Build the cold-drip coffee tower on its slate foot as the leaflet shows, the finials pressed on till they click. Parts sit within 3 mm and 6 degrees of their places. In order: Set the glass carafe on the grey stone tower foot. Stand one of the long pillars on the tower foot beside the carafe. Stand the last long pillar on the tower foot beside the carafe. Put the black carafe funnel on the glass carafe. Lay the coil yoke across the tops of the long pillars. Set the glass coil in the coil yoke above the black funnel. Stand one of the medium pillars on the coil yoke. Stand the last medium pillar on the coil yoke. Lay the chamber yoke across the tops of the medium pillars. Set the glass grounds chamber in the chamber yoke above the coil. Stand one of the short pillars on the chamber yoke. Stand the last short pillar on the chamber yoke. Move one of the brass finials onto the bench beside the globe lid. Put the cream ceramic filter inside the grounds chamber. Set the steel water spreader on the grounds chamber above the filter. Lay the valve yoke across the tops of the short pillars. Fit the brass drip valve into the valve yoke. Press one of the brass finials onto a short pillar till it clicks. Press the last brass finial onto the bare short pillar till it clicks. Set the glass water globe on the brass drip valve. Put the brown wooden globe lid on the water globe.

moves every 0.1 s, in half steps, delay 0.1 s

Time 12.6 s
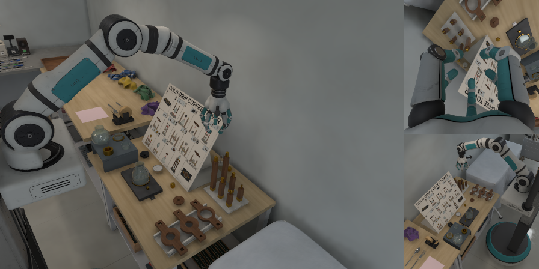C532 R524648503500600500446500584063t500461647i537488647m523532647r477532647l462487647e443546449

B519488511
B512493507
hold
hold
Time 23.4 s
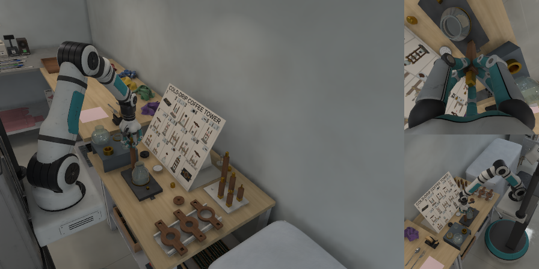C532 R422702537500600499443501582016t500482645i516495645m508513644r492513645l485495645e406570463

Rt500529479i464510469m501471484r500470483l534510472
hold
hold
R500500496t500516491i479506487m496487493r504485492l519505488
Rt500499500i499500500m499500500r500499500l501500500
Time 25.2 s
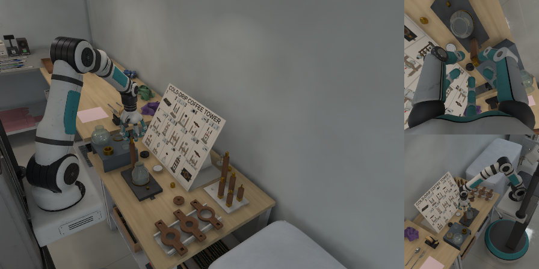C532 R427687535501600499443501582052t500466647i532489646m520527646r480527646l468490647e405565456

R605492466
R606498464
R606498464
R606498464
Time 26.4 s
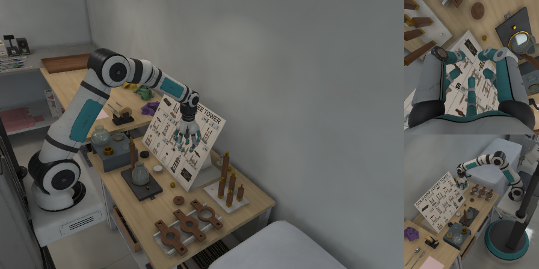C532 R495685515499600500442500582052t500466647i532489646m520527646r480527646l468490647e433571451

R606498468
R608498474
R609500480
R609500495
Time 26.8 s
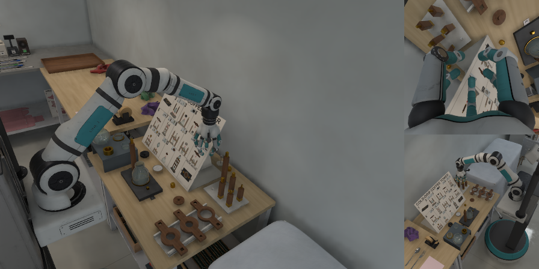C532 R519685510499600500442500582052t500466647i532489646m520527646r480527646l468490647e445579452

R603498513
R580498535501498497500
R557500552
R534504549
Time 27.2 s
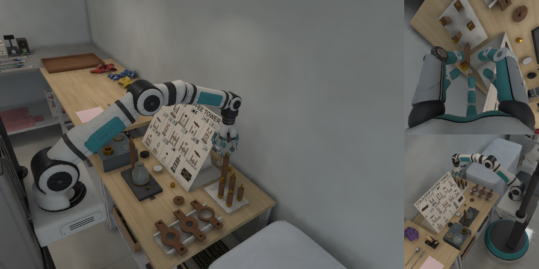C532 R539685515500600500442500581052t500466647i532489646m520527646r480527646l468490647e457596456

R519514529
R509514511
hold
hold
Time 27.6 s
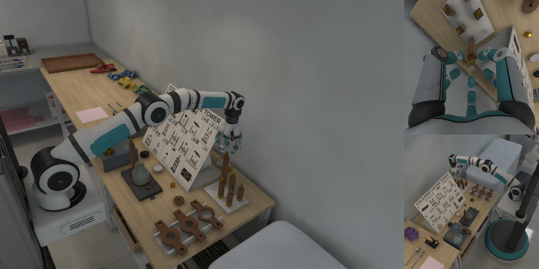C532 R543688521500600500442500581052t500466647i532489646m520527646r480527646l468490647e461609460

R497498497
hold
hold
R499510498t500504500i497501500m499498500r501498500l504501500
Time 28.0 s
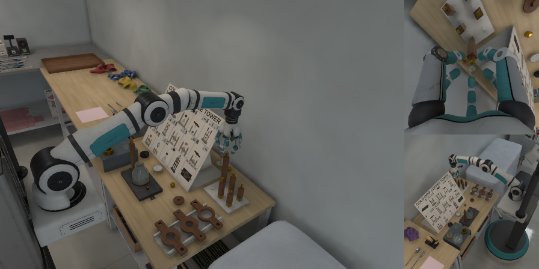C532 R542688521500600500442500581052t500466647i532489646m520527646r480527646l468490647e461609460

R499528498t500507500i494502500m496495500r504495500l507502500
R498552496501500502500t500510500i491503500m495492500r506492500l510503500
R498566496t500511500i489504500m493491500r507491500l511504500
R498558496t500511500i489504500m493491500r507491500l512504500
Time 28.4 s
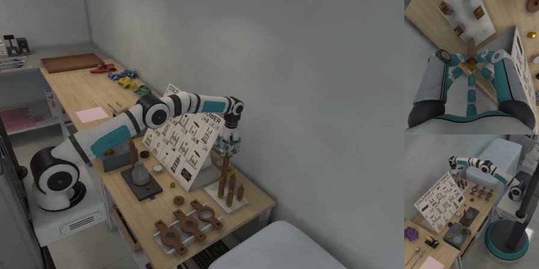C532 R542697521500600500442500581038t500474647i526491647m516522646r484522646l475492647e462612461

R499538498t500505500i493502500m494492500r504494500l506502500
R498514496t500505500i495502500m497496500r503496500l505502499
R498504496t500505497i494502497m497495497r504495497l507502496
Rt500516491i480506488m489484488r512483488l521507487
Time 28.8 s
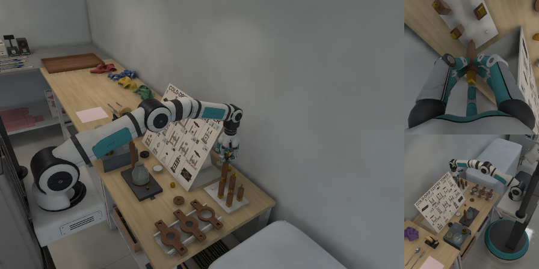C532 R542704521500600500442500581023t500481647i519494647m511516647r489516647l482495647e463616462

Rt500525483i469510476m482474476r519473476l532510475
Rt500526482i467510473m481472474r519471474l534510473
Rt500526482i467509473r515472475l534509473
Rm485472476r514472476
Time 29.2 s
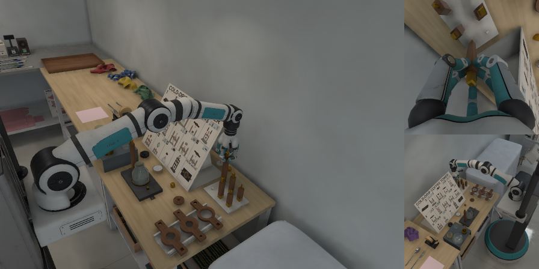C532 R542704521500600500442500581017t500483646i516496645m507514644r494514644l485496645e463616461

hold
Rt500526482r513471477l534508473
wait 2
R499494498m487472477r512471477
R499484498
R496472495
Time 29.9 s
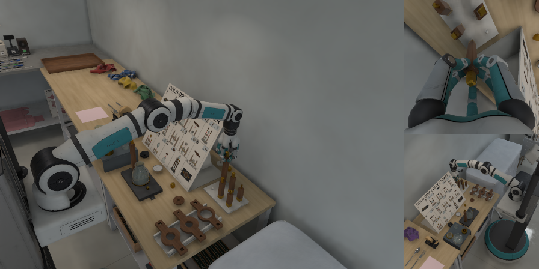C532 R543704521500600500442500581016t500483646i516496645m507514644r493514644l485496645e463616462

R491458489
R484450478i467509473m488471477r511471477
R470462461
R455482445
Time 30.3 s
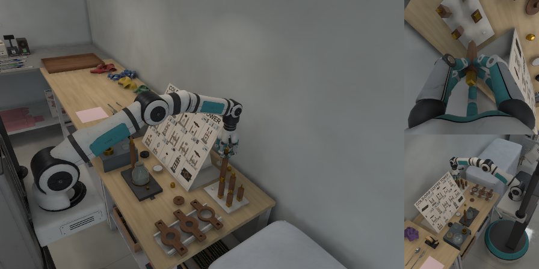C532 R540695518500600500442500581016t500483646i516496645m507514644r493514644l485496645e461608460

R443494433m489471478r510470477l534508472
R437496423
R432496416
R427496416t500527481i466509473m490471478r509470478
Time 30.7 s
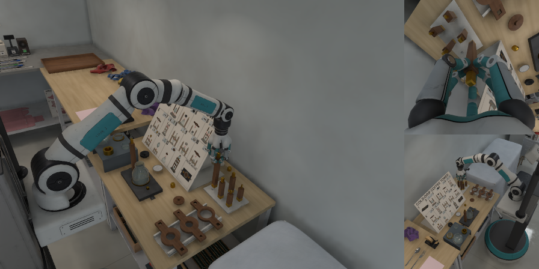C532 R528694503500600501442500581016t500483646i516495645m507514644r493514644l485496645e454589452

R422496418
R416496425
R410494436
R403494450i466509472m491471479r508470478
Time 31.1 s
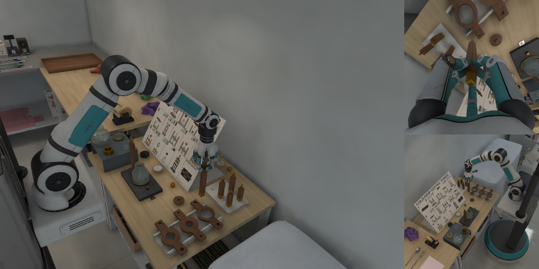C532 R511694487500600501442500581016t500483646i516495645m507514644r493514644l485496645e443573442

R397496468
R393496489
R392496507m492471479r507470478
R394494526
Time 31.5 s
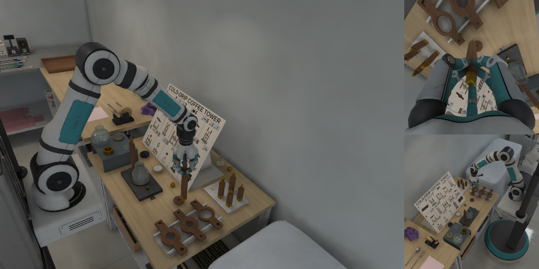C532 R489693482500600500442500581016t500483646i516495645m508514644r493514644l485496645e430563436

R399494539m492471480r506470479
R403496548
R405496553t500527480m493471480l535509471
R406496555
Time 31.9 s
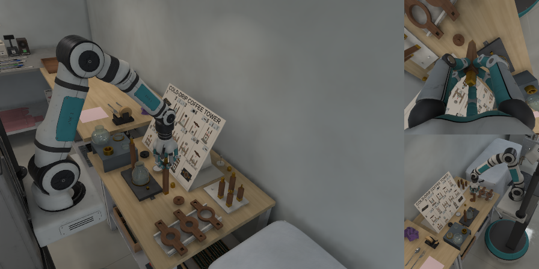C532 R467693490500600500442500581016t500483646i516495645m508514644r493514644l485496645e419559436

R410496554r505469479
R417496550
R432502540
R459512522t500528480m494471481r504470480
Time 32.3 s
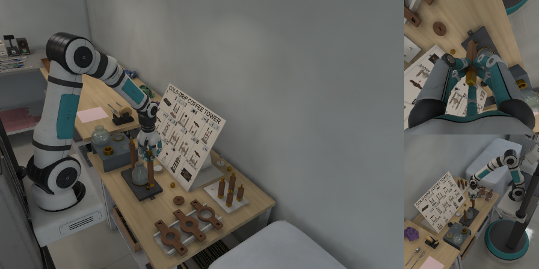C532 R449693502500600500442500581016t500482646i516495645m508513644r493514644l485496645e412558439

R482516508
hold
hold
Ri465509471m495471481r503469480
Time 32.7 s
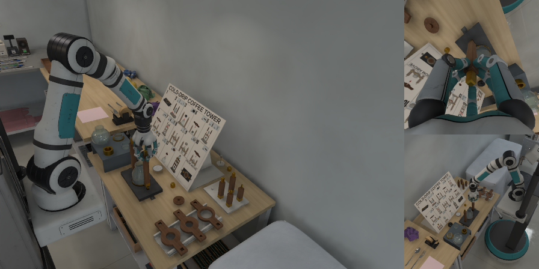C532 R445695504500600500442500581017t500482646i516495645m508513644r493514644l485496645e411559442

hold
R499500498
R500504500499502498500m496471482r502469481
R500510500499506498500
R499514498499506498500
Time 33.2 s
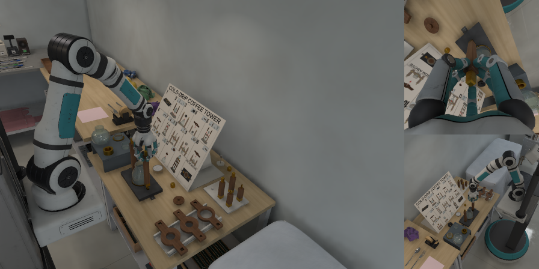C532 R445696504500600500443501582017t500482646i516495645m508513644r492514645l485495645e412559442

R499514498
R499516498
R499516498m497471482r501469481
R498516496
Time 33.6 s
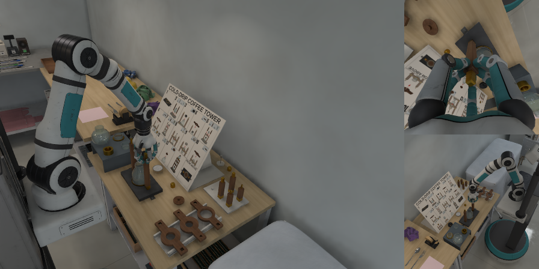C532 R445700504501600499444501583017t500482646i516495645m508513645r492514645l485495645e413560445

R498512496
hold
Ri465509470m498471482
hold
hold
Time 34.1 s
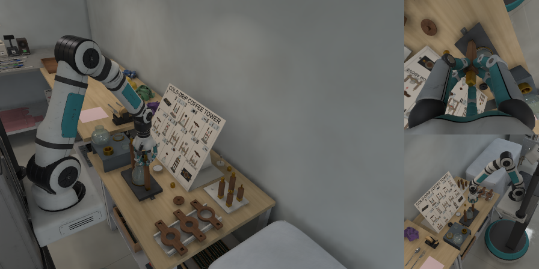C532 R445702504501600499444501583017t500482646i516495645m508513645r492513645l485495645e414561447

R499502498t500518489i476506484m497482490r502480489l523506485
Rt500503499i495501498m500497499r500496499l504501498
Rt500499500i501500500m501500500r499500500l499500500
R501500497m501500500r499500500
Rt500500499m501500499r499500499
Rt500500499i500500499m501500499r499500499l500500499
Rt500497500i503499500m503503500r497503500l497499500
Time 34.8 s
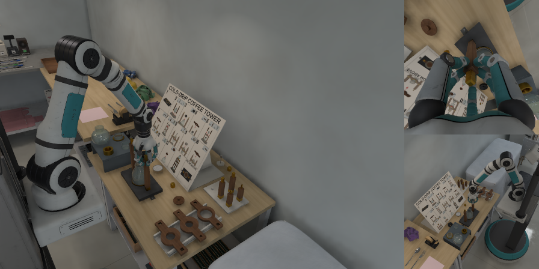C532 R445702504501600499444501583021t500479646i518495646m508515645r492515645l483495646e414561447

R498496496t500492500i508497500m508508501r492508501l490496500
R498486496t500486500i514495501m511512502r489512502l485495500
R499472498t500487500i513495501m510512502r490511502l486495501
R499446498t500488500i513496501m508510501r492510501l487496501
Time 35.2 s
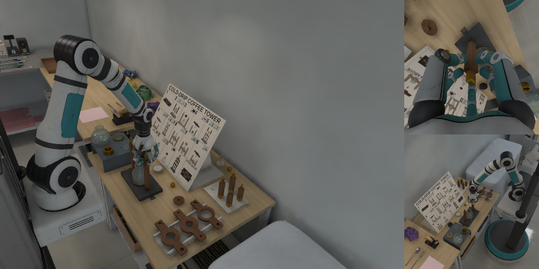C532 R445701504501600499444501583042t500469646i527491646m516523646r484523646l473491646e413561446

R501424502t500492501i509497501m506508501r494508501l491497501
R502424521i506498500l494498500
R507444547t500498500
R513490571500498500500
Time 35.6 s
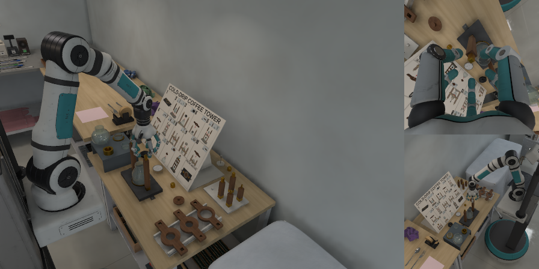C532 R445687508501600500444501583064t500460647i538488647m523532647r477532647l462488647e409557439

R514532583500496500500
R510552591500494500500
R508554590500494500500
R501554589503494501500
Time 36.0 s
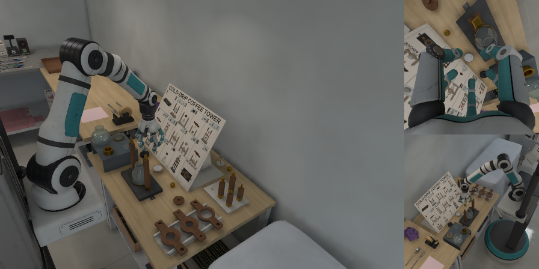C532 R447693526501600499442502581065t500459646i539488646m524533647r476533647l461488646e414564452

R496554588503494501500
R490552589502494499500
R485554587502494499500
R476554586503494501500
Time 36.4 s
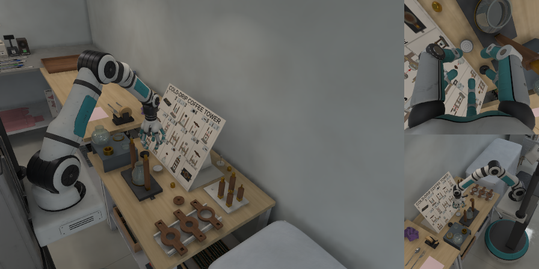C532 R446705546501600498438502579065t500459646i539488646m524533647r476533647l461488646e417578469

R469552585503494501500
R463552581504494500500
R459554576504494500500
R460562569503494501500
